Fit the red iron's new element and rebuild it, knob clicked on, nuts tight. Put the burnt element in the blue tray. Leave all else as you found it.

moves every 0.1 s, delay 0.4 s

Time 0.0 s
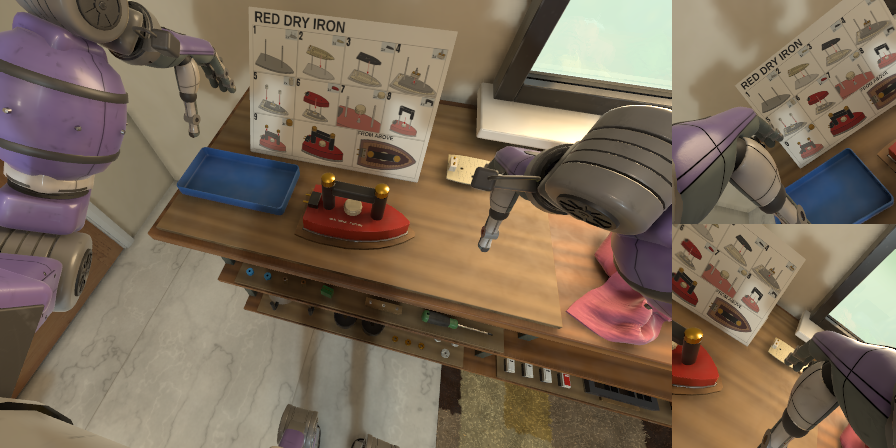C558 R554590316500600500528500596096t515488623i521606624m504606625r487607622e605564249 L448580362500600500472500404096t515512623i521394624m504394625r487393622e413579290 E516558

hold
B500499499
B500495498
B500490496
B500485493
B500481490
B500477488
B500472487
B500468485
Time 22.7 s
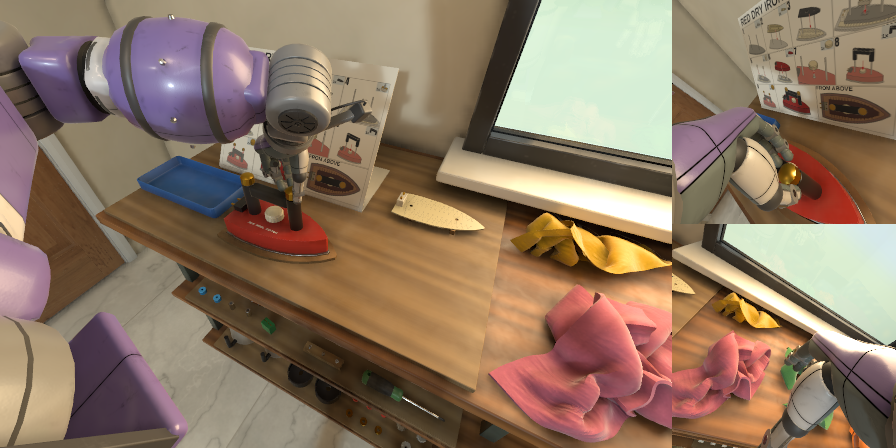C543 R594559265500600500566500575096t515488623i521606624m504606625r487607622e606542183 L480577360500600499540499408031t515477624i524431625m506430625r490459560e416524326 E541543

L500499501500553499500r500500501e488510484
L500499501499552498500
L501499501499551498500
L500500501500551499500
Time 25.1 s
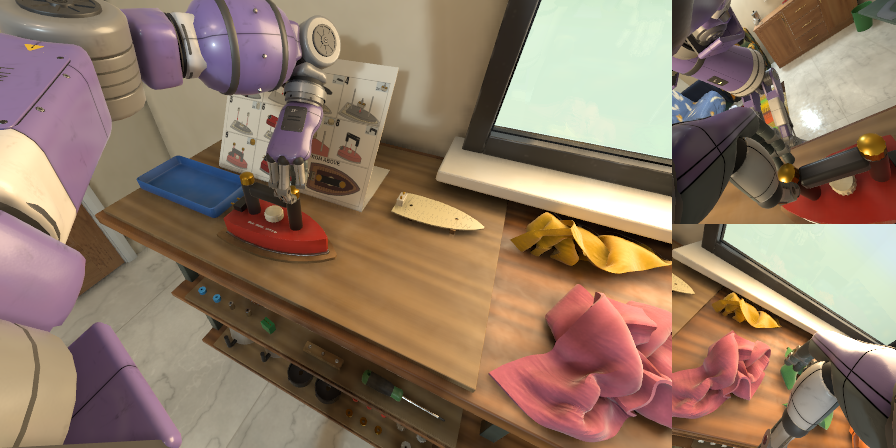C543 R594559265500600500566500575096t515488623i521606624m504606625r487607622e606542184 L480577359500600500526500597021t515474625i524438626m507437626r490460566e438520335 E541543

L500500500500442499500t502485496r500500497
L500500501500441499500r500500497
L500500501500440499500
L500500501500441499500r500500497
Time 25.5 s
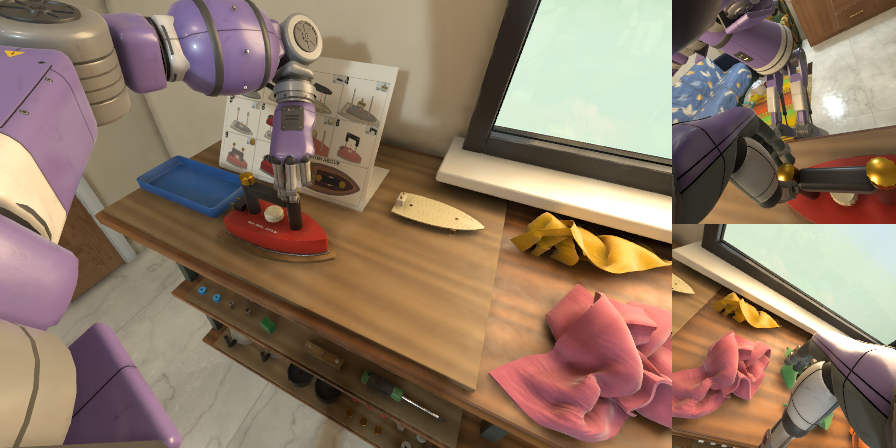C543 R594559265500600500566500575096t515488623i521606624m504606625r487607622e606542183 L480577359500600500489499599018t515471624i524439625m506437625r490460565e432521333 E541543

L500500501500442499500
L500500501500443499500r500499497
L499500501501443499500
L499500501501446499500
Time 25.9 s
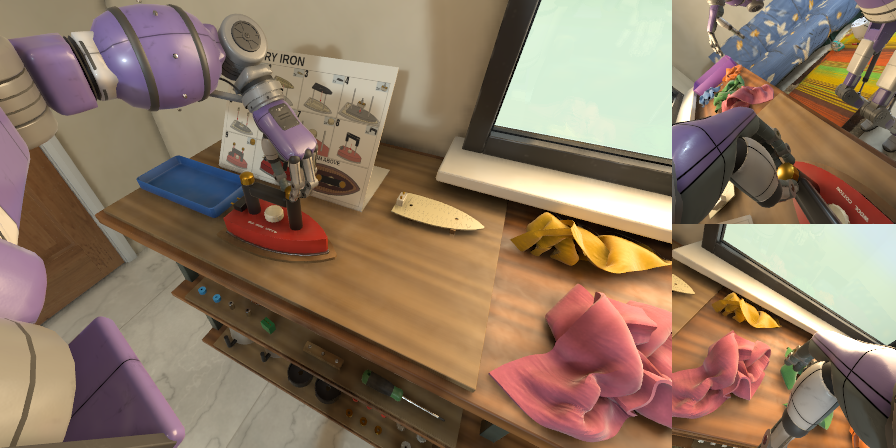C543 R594559265500600500566500575096t515488623i521606624m504606625r487607622e606542184 L480577359499600501420499559017t515470624i524439625m506438625r490460561e413526324 E541543

L499500501500447500500i498509497r500499498
L499500501500449500500
L499500501501448500500
L499500501501447500500t501485496r500499499
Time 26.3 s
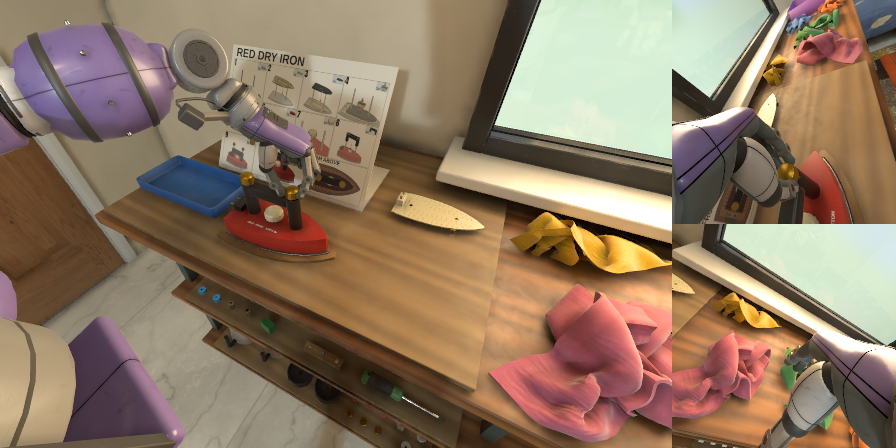C543 R594559265500600500566500575096t515488623i521606624m504606625r487607622e606542184 L481577359499600500401499484016t515470624i524439625m506438625r490459558e399532312 E541543

L499500501501444500500
L499500501500442500500
Re500500499 L499500501500440500500e541483536
L499500500500440501500
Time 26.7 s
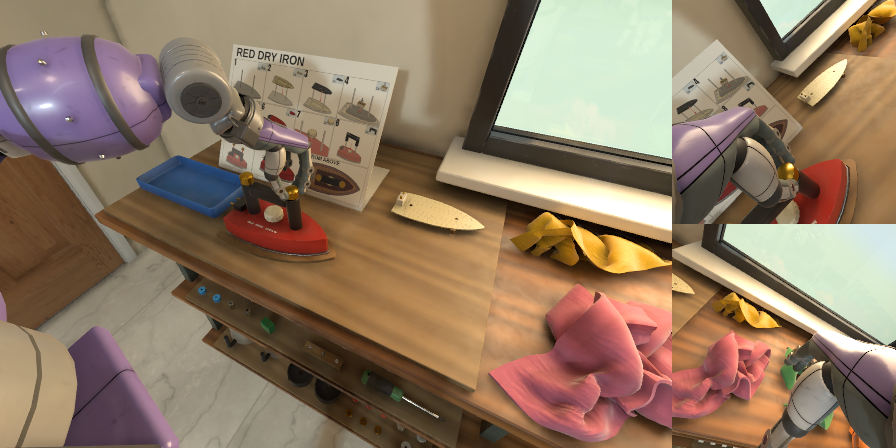C543 R594559265500600500566500575096t515488623i521606624m504606625r487607622e606542184 L481577359499600499438499422017t515470624i524439625m506438625r490458556e397532310 E541543

L498499500501440501500e549478531
L499500500500441501500
L499500499500441501500t500485495m500507497e544487520
L499500499500458501500t500493498i500504499m500503499
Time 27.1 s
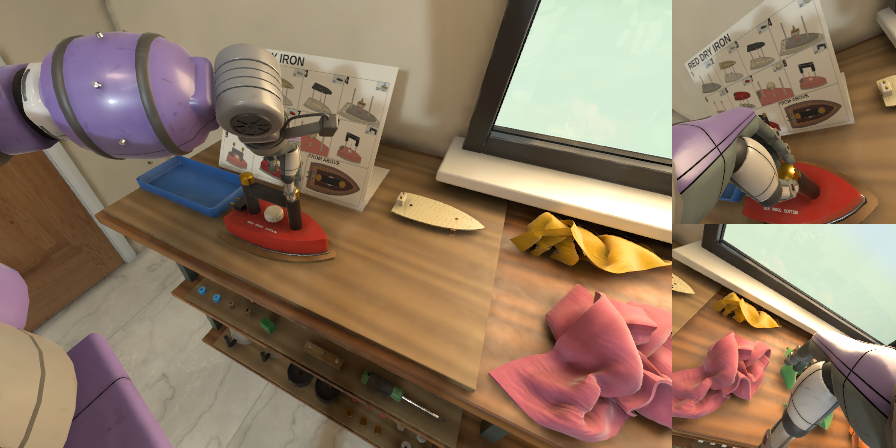C543 R594559265500600500566500575096t515488623i521606624m504606625r487607622e606542184 L481577359501600499513499401016t515470624i523439625m506438625r490457556e409528321 E541543

L499499499500480501500t501500500i500499500m500499500e515494505
L499500499500496500500t500501500
L500500500500502500500t500501500i499498500m500498500
L500500500500516500500t500501500i500498500m500498500
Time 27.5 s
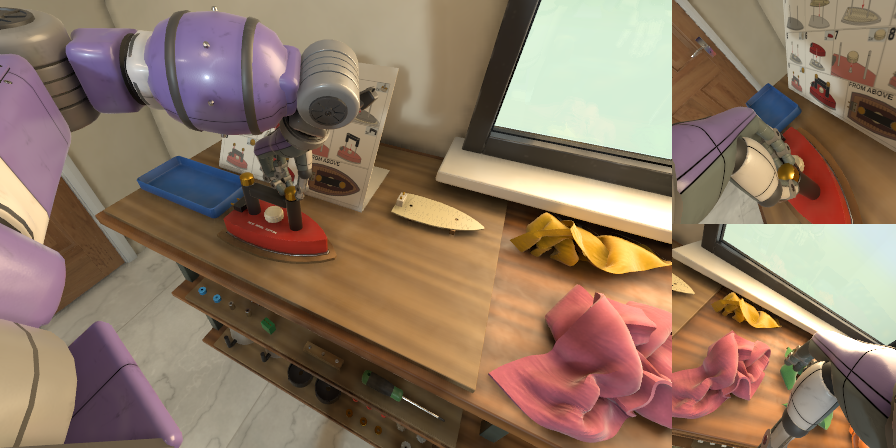C543 R594559265500600500566500575096t515488623i521606624m504606625r487607622e606542183 L480577360501600500583499444017t515471624i523440625m506439625r490457556e428521332 E541543

L500500501500538500500t500503500i500497500m500496500
L500500500500553500500t500505500i500492500m500493500r500502504
L500500500500558500500i500493500r500501505
L500499500500558499500t500502500r500501505
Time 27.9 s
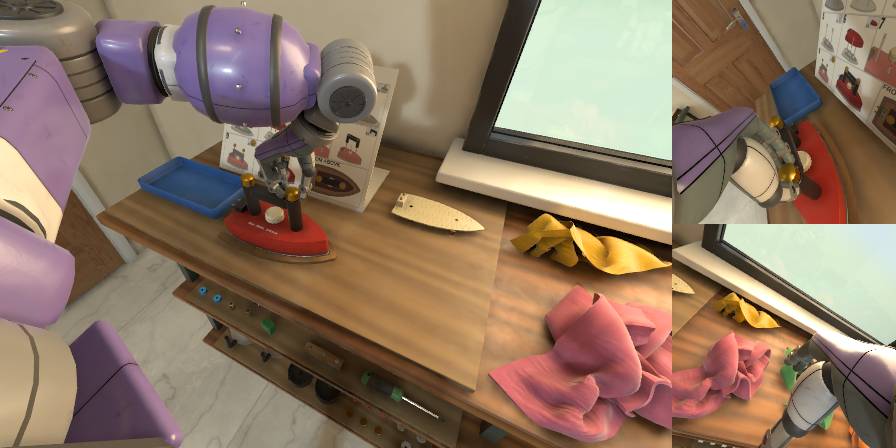C543 R594560265500600500566500575096t515488623i521606624m504606625r487607622e606542183 L480577359500600500591500458020t515473624i524438625m506437625r490457556e432520333 E541543

L500499500500559499500r500501506
L500499500501559499500t500499500r500501505
L500499500501559499500r500501504e463521463
L500499500501558499500r500500502
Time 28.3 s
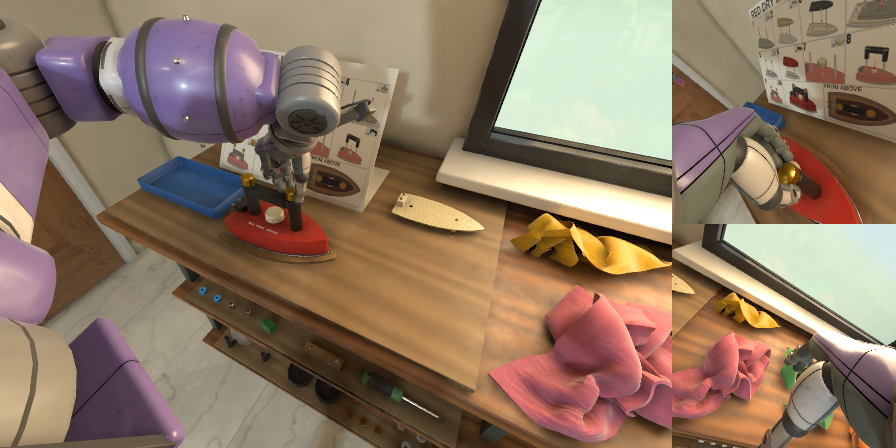C543 R594560265500600500566500575096t515488623i521606624m504606625r487607622e606542183 L480578360499600499548499412031t515477624i523431625m506431625r490459559e418524327 E541543

L500499501500554499500
L500499501500551498500
L500499501500551498500
L500499501500551499500
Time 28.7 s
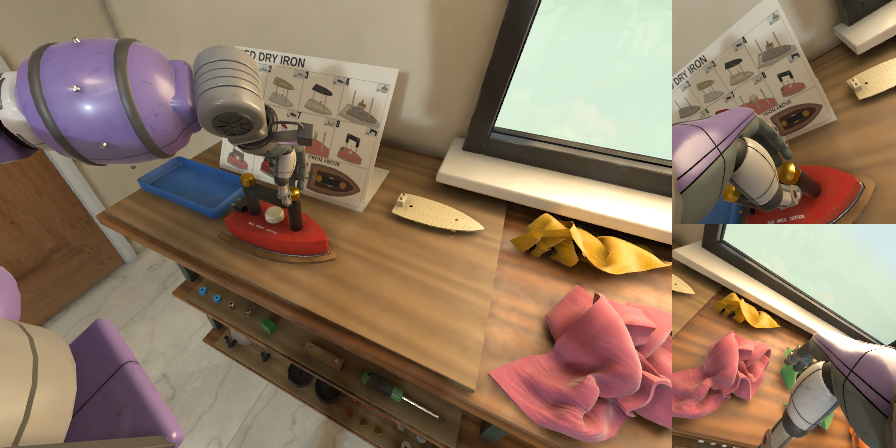C543 R594559265500600500566500575096t515488623i521606624m504606625r487607622e606542183 L480577359498600499467499406033t515477624i524429625m506430625r490460565e400531314 E541543

L501499501500553499500
L501500500500554499500
L500500500500556499500e531486529
L500500500500557500500
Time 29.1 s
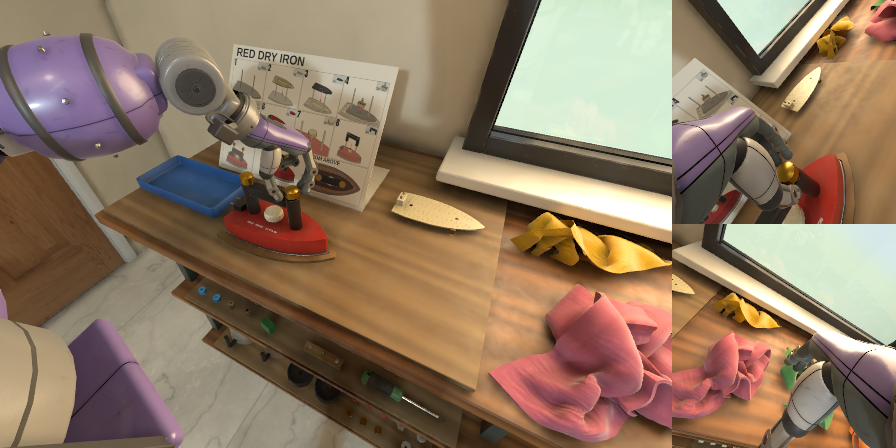C543 R594559265500600500566500575096t515488623i521606624m504606625r487607622e606542184 L480577359499600500412499453032t515477624i524429625m506430625r490460566e397533309 E541543

Re500498499 L501500501500558500500e544482533
L501500500500559501500
L500498501500559501500
L500501500500558501500t500498500i500503500m500502500e547488520
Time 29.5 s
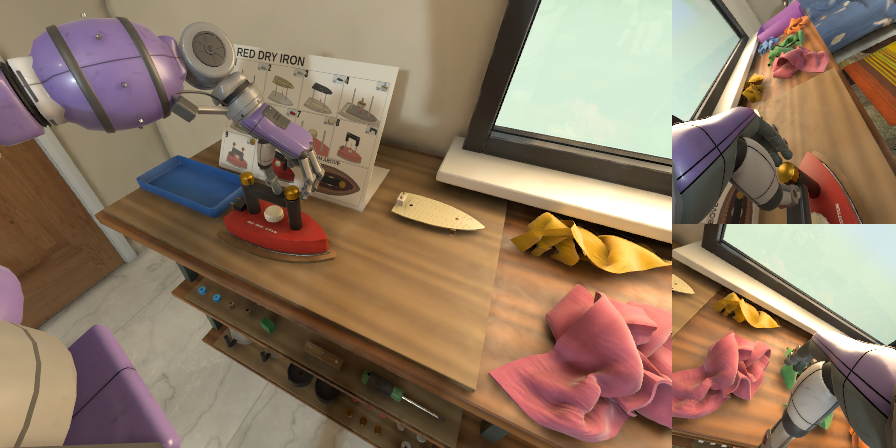C543 R594559265500600500566500575096t515488623i521606624m504606625r487607622e606542184 L480577359500600501404500528032t515477624i524429625m506429625r490460566e405529318 E541543

L500501500500558501500t500495500i500505500m500505500
L500499500501556502500i500505500
L499500500500537502500t500496500i500505500m500505500
L499500501500514501500t500496500i500505500m500505500
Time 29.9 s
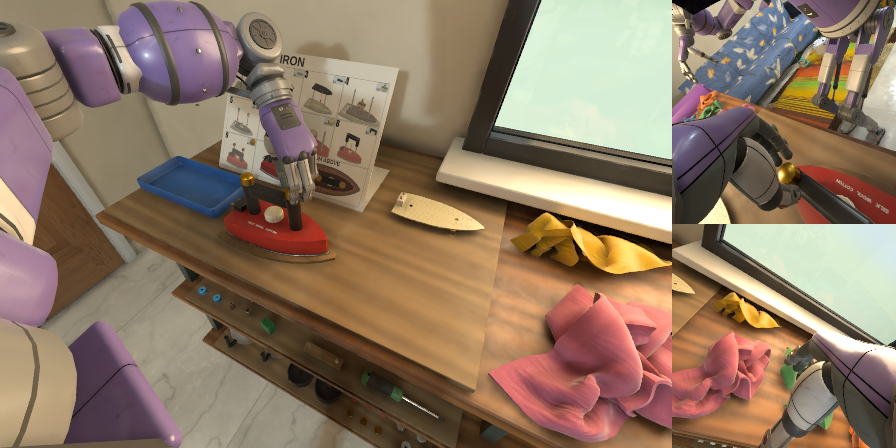C543 R594559265500600500566500575096t515488623i521606624m504606625r487607622e606542183 L480577359501600501455500590032t515477624i524429625m506430625r490460566e424523330 E541543

Lt500501500i500505500m500505500
Li500506500m500505500
L500500500t500496499i500502499m500502499
Lt501488498i499505498m500504498r500500498
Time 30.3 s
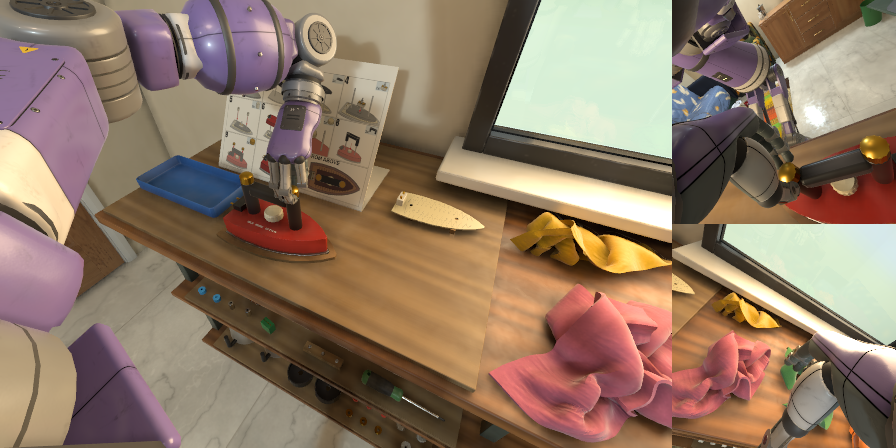C543 R594559265500600500566500575096t515488623i521606624m504606625r487607622e606542183 L480576359501600500525500597023t515473624i524435626m506434625r490460566e437520335 E541543

L500500501501497500500t501482495i498507497m500506496r500500497
L500500500501479500500t502483495i498508497m500508496e489500497
L500500500500457500500t502483495i499510497m500510496r500500497
L500500500500444500500i499510497m500509497r500500497e466504488
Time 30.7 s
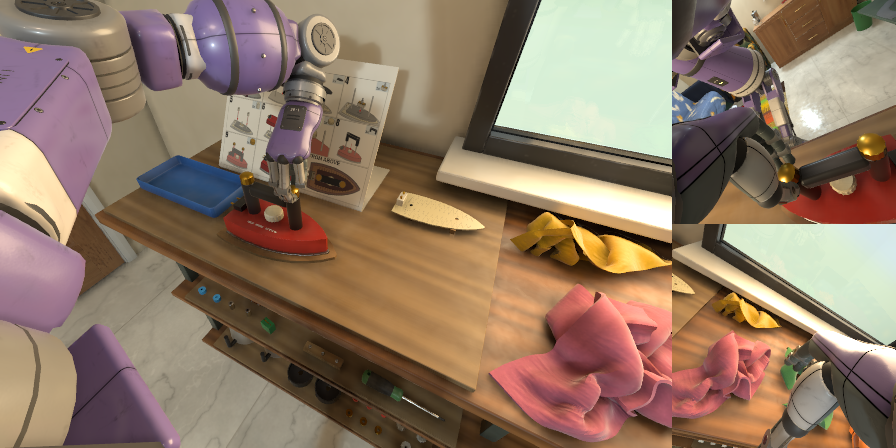C543 R594559265500600500566500575096t515488623i521606624m504606625r487607622e606542183 L480576359501600500526500596020t515473624i524439626m506438626r490460566e438520335 E541543

L500500500500442500500
L500500500500442500500r500500497
L499500501500441499500
L499500501500442499500
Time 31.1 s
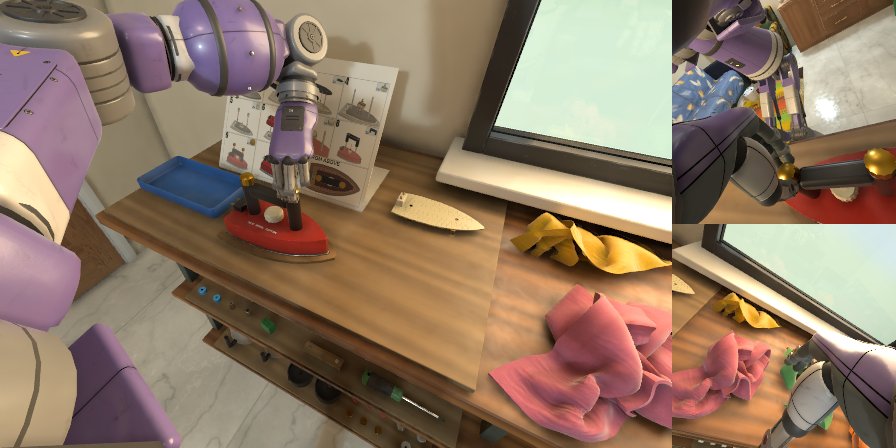C543 R594559265500600500566500575096t515488623i521606624m504606625r487607622e606542183 L480577359500600501497499600017t515470624i524438625m506438625r490460562e433521334 E541543

L500500500500442499500r500499498
L500500500500443499500
L500500501501443499500
L500500501501446500500t503483495r500499499
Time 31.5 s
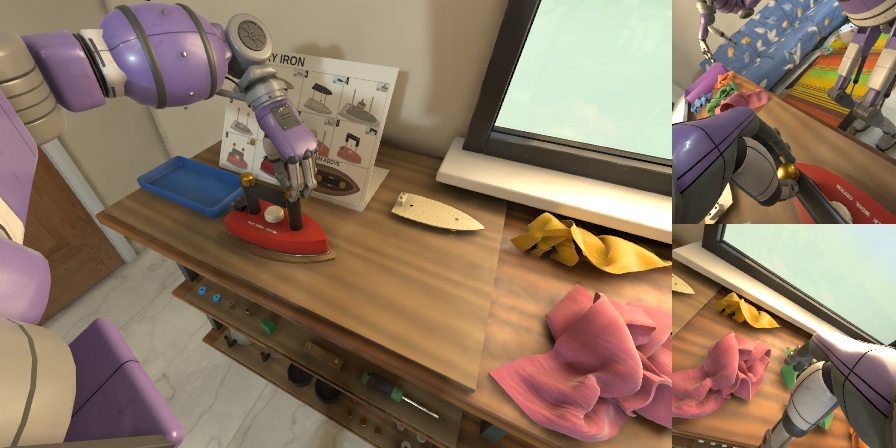C543 R594559265500600500566500575096t515488623i521606624m504606625r487607622e606542183 L481577359499600500424499565017t515470624i524439625m507438625r490459559e415525325 E541543

L499500500501447500500
L499500500500449499500e493505490
L500500500500450499500
L500500500500448500500
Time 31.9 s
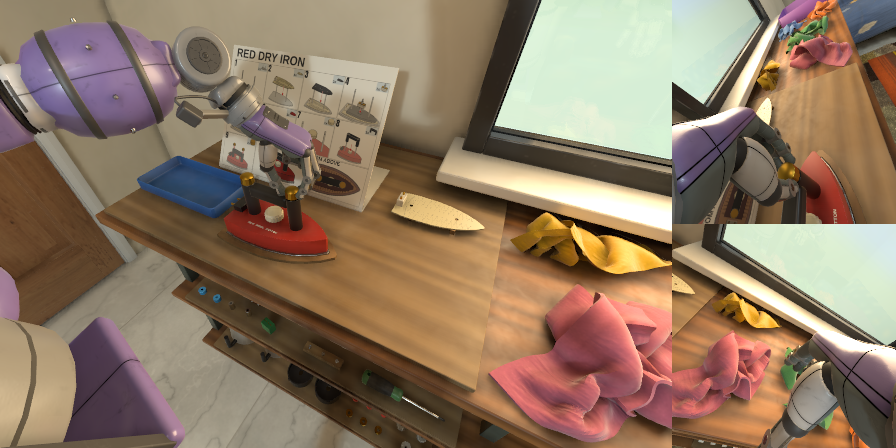C543 R594559265500600500566500575096t515488623i521606624m504606625r487607622e606542183 L481577359499600500400499491017t515470624i524439625m507438625r490459557e400531313 E541543

L500500500500446500500
L500500500500443500500
Re500500499 L500500501500441500500e539483536
L500500501500442501500
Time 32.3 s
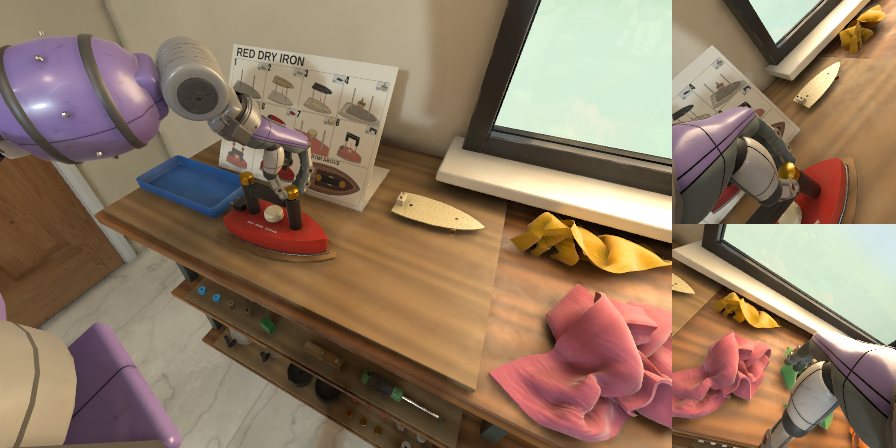C543 R594559265500600500566500575096t515488623i521606624m504606625r487607622e606542183 L480576359500600499433499426017t516470624i524439625m507438625r490458556e396532309 E541543

L500500501500441501500e550478534
L500500500500442501500
L500500500499441501500
L500500500499449502500t501488497i499505498m499505498e539488516
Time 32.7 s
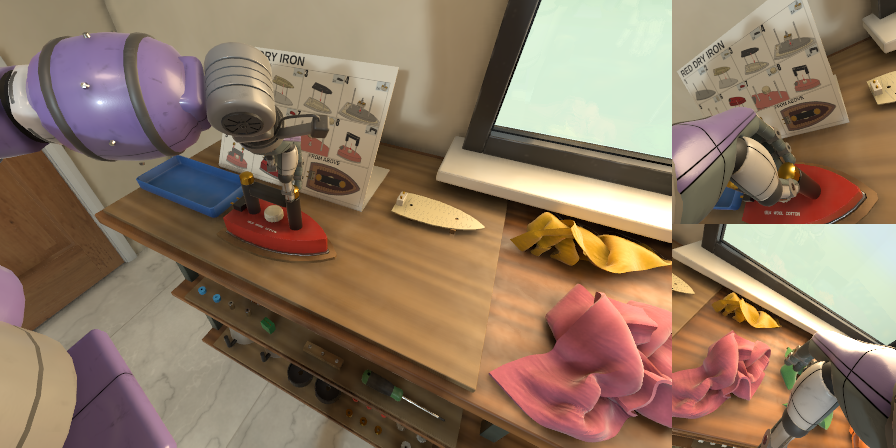C543 R594559265500600500566500575096t515488623i521606624m504606625r487607622e606542183 L480576359501600499505499400017t515470624i524439625m507438625r490458556e407528319 E541543

L500500500499469502500t500497500i500501500m500501500
Lt500501500i500499500m500499500
L500500500499500500500t501501500i500498500m501499500
L500500500500508500500t501501500i500498500m500498500
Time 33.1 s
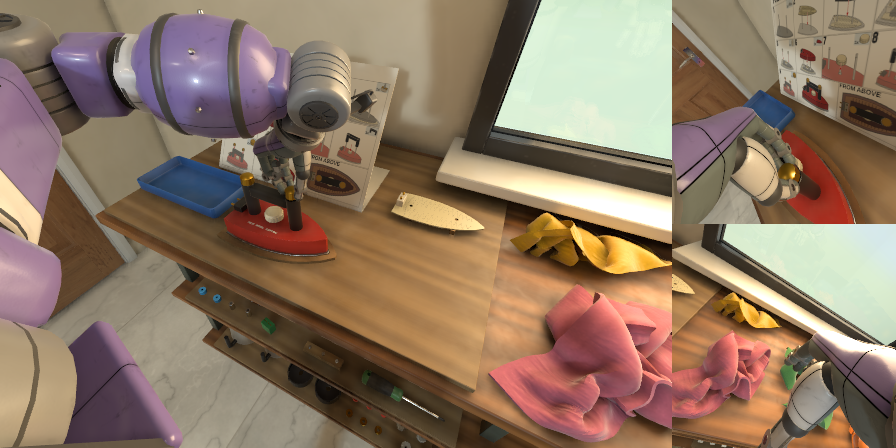C543 R594559265500600500566500575096t515488623i521606624m504606625r487607622e606542183 L480577360501600500577499436017t515471624i524439625m506439625r490458556e426522331 E541543

L500500500500529500500t501502500i500497500m500497500
L500501500500547500500t501506500i500492500m500492500r500501502e465503485
L499500500500557500500r500501505
L500500499500559500500t500502500i499495500m500495500r500502506
